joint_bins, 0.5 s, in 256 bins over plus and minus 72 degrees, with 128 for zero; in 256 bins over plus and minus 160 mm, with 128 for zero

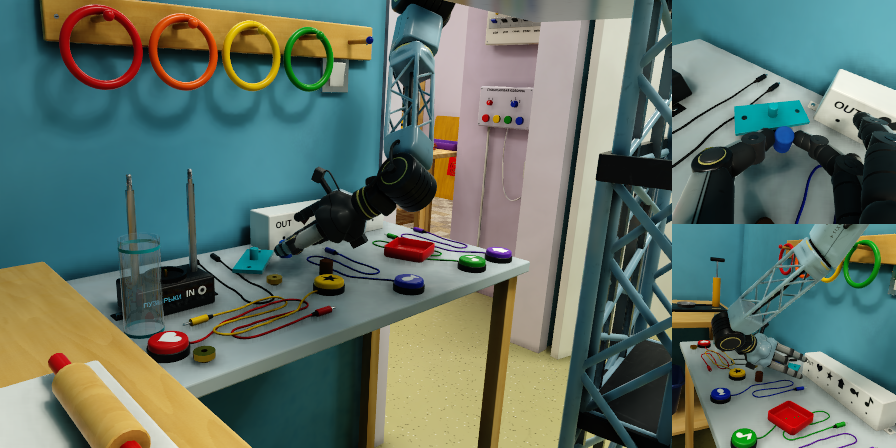R joints 33 97 19 124 152 79 -140, 550 63 52, 81 24 -53, 34 -93 11, 21, tips 0 -23 175, 30 96 176, 0 21 178, -30 97 176. Torso joints 774. Camera -216 812 370, 63 -73 -25, -75 -66 3

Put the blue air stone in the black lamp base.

123 103 127 140 108 102 130 9 128 131 127 128 128 128 128 124 126 128 126 129 128
